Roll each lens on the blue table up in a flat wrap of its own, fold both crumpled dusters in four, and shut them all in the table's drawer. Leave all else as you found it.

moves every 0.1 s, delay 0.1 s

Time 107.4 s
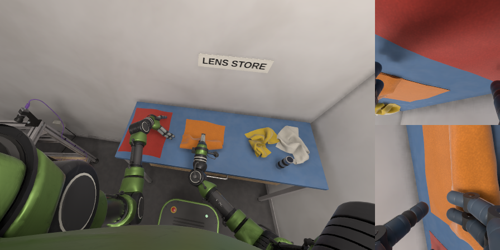C559 R521696346514559580490581442022t500480645i512520647m488519646e564654226 L471708373561577520468500595126t500575646i512426647m488426647e447655259

R499493501479499504500t500493500i500507500m500507500 L498499482
R499494501479500503500t500498500i500502500m500502500 L497500482
R500496500478500503500t500493500i500507500m500507500 L497500481
R500499499478500503500t500498500i500502500m500502500 L497499482
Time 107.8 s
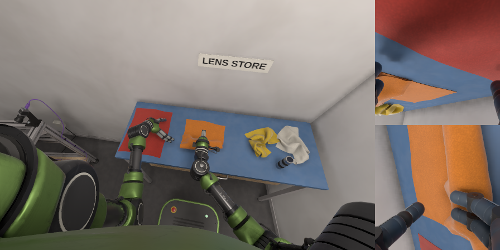C559 R520695346510578562487563423032t500475645i512524646m488524646e562655228 L470708367561577520468500595126t500575646i512426647m488426647e448655252

R500503499478499504500t500493500i500507500m500507500 L497500482500501500500
R499506498479499504500t500498500i500502500m500502500 L498499483500502499500
R499510497479499504500t500493500i500507500m500507500 L498500482
R499512496479500503500t500498500i500502500m500502500 L498499482500502500500
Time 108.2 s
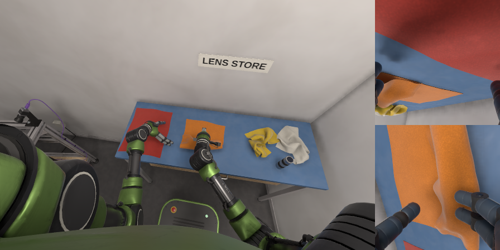C559 R520696345507589545486545412043t500469646i512529647m488529647e559655231 L469708362561577520469500595126t500575646i512426647m488426647e448655249

R499513496481500503500t500495500i500506500m500506500 L498499484500502500500
R499511496485500502500i500504500m500504500 L498500487
R500507497490500502500t500497500 L499499492
R500504497494500501500
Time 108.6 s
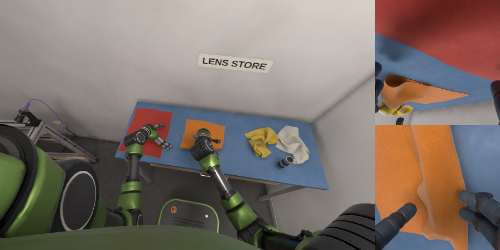C559 R520700344504597526485526405052t500465646i512534647m488534647e556655237 L468708357562577519471500596126t500575646i512426647m488426647e449655245

L500499497
R500500499
hold
hold
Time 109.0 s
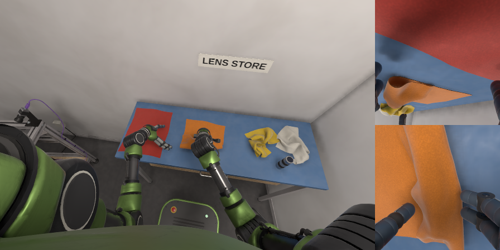C559 R520701343503598521484521403054t500464645i512535646m488535647e555655238 L468708356562576519471500596126t500575646i512426647m488426647e449655244

hold
R500502499
R500504500
R501508501
R501511502
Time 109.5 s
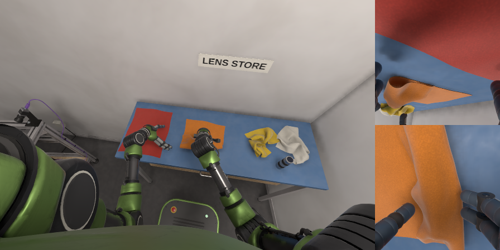C559 R520701343503598521484521403054t500464645i512535646m488535647e555655238 L468708356562576518471500596126t500575646i512426647m488426647e449655244

R501514502
R501515502
R501515502
R501514502
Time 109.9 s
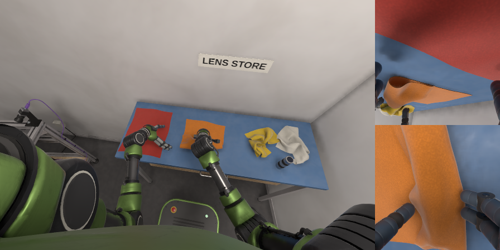C559 R520705344503598520484521403054t500464645i512535646m488535647e555655239 L468708356562576518471500596126t500575646i512426647m488426647e449655244

R501512502
R500509501
hold
hold
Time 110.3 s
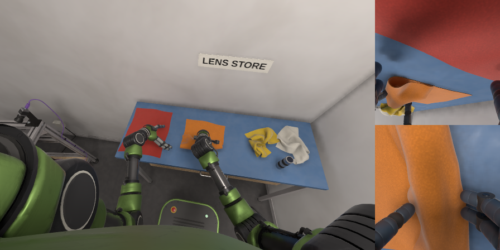C559 R520709345503598521484521403054t500464645i512535646m488535647e554655240 L468708356562576518471500596126t500575646i512426647m488426647e449655244

hold
R501500499
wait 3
Rt500503500i500497500m500497500
Rt500504500
Rt500509498i500494499m500494499
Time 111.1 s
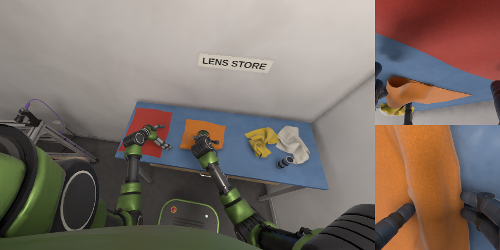C559 R520710345503598521484521403052t500465646i512534647m488534647e554655240 L468708356562576518471500596126t500575646i512426647m488426647e449655244

Rt500512497i500491498m500491498
Rt500511498i500491499m500491499
Rt500508498i500492499m500492499
Rt500504500i500495500m500494500
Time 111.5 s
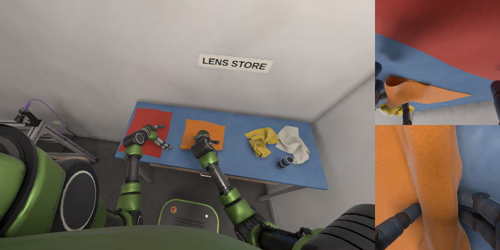C559 R520710345503598521484521403038t500474644i512529646m488529646e555655240 L468708356562576518471500596126t500575646i512426647m488426647e449655244

Rt500501501i500496500m500496500
Rt500505500i500493499m500493499
Rt500509498i500491498m500491498
Rm500490498
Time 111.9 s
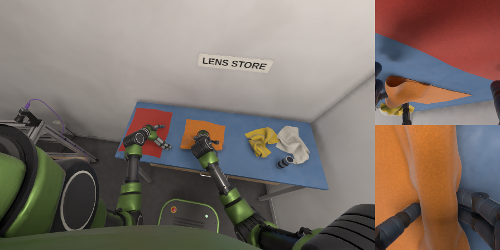C559 R520710345503598520484521403038t500473645i512529646m488529646e554655240 L468708356562576518471500596126t500575646i512426647m488426647e449655244

Ri500490498
hold
hold
Rt500509498
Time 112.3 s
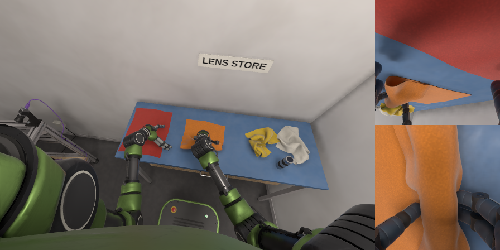C559 R520710345503598521484521403038t500473645i512529647m488528647e554655240 L468708356562576518471500596126t500575646i512426647m488426647e449655244

hold
hold
R500498499
R500496498
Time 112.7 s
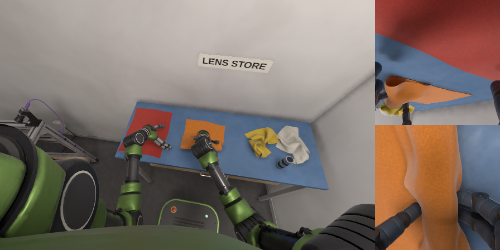C559 R520710345503598520484521403038t500474645i512529647m488529647e554655240 L468708356562576518471500596126t500575646i512426647m488426647e449655244

R499493496
R499490494t500510497
R499490491
R499492489
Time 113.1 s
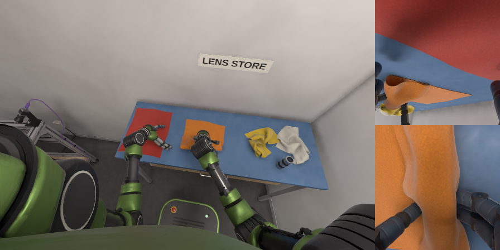C559 R520708344503598520484521403038t500474645i512529647m488528647e555655238 L468708356562576518471500596126t500575646i512426647m488426647e449655244

R498494487
R498496487t500509498
R498498486t500508498i500492498m500492498
R498500486
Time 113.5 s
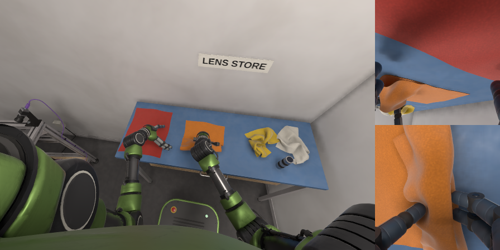C559 R519706341503598521484521404027t500478643i512523645m488523645e556655237 L468708356562576518471500596126t500575646i512426647m488426647e449655244

R498501487t500507499i500494499m500494499
R499502490
R499503493t500505500i500496500m500496500
R500504495t500502500i500498500m500498500
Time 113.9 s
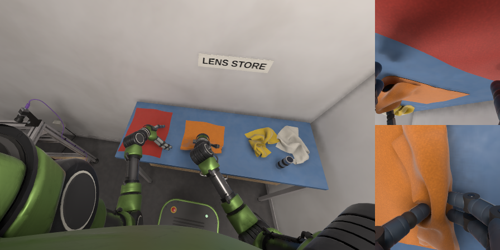C559 R519705338503598521484522404018t500483642i512518645m488518645e557655235 L468708356562576518471500596126t500575646i512426647m488426647e449655244

Rt500499502i500500501m500500501
Rt500500501
hold
Ri500499500m500499500
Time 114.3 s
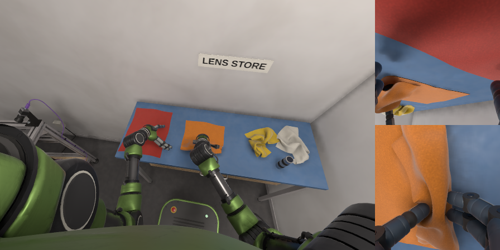C559 R519705338503598522484522404018t500482643i512518646m488518646e557655234 L468708357562576518471500596126t500575646i512426647m488426647e449655244

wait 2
R501504499t500500501m500501500
R501504500t500496502i500503501m500504501
R501505500t500493502i500505501m500506501
R501506500i500505501
Rt500496501i500504500
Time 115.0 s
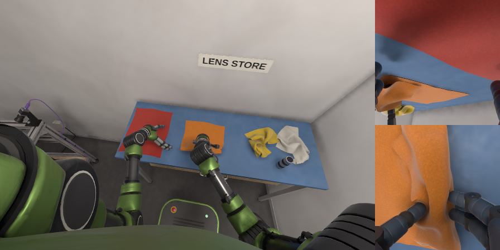C559 R519706338503598521484521404028t500477645i512522647m488522646e557655234 L468708356562576518471500596126t500575646i512426647m488426647e449655244

hold
hold
Ri500499500
Rt500501500i500499500
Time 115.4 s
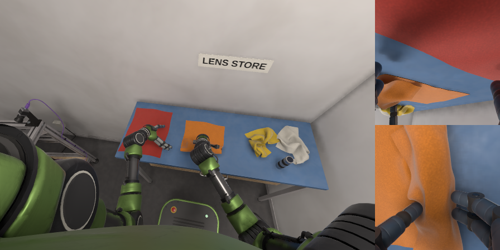C559 R519707338503598521484521403034t500473646i512524647m488524647e557655234 L468708356562576518471500596126t500575646i512426647m488426647e449655244

Rt500502500
hold
R500500500497500501500
R501500503491500501500t500503500
R501500506486500502500t500503499i500499500
R501499508482500503500m500499500
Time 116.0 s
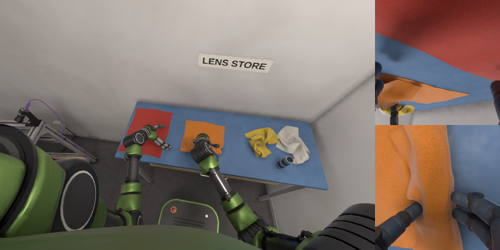C559 R519707339503599516484516403033t500474646i512524647m488524647e557655236 L468708356562576518471500596126t500575646i512426647m488426647e449655244

R501500507481500503500t500504499
R502500507481500503500i500498500
R502500507481500503500m500497499
R502500507481500503500
